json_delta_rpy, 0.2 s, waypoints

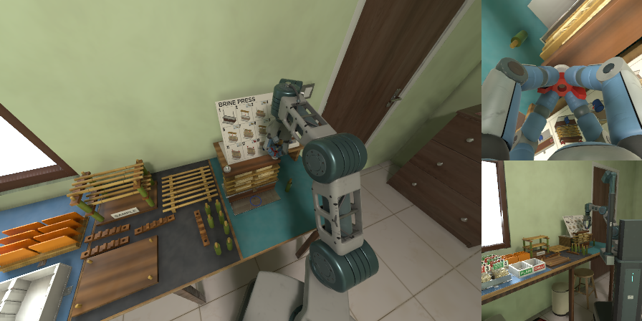R 554 280 238, 1 1 -100, 67 74 1, 16, tips 0 -17 157, 18 0 156, 0 18 157, -18 0 157. Base. Head 25 45. Camera 12 197 706, 64 30 -71, 42 -91 0

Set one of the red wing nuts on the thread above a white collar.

{"arm": {"position": {"x": 2.1, "y": 0.8, "z": -2.8}, "rotation": {"roll": -0.1, "pitch": 0.1, "yaw": 0.0}, "grip": 0.01, "thumb": {"thumb_x": 0.5, "thumb_y": 12.0, "thumb_z": -6.0}, "index": {"index_x": -17.0, "index_y": 1.0, "index_z": -9.5}, "middle": {"middle_x": 1.5, "middle_y": -21.5, "middle_z": -13.0}, "ring": {"ring_x": 21.0, "ring_y": 1.0, "ring_z": -12.5}}}
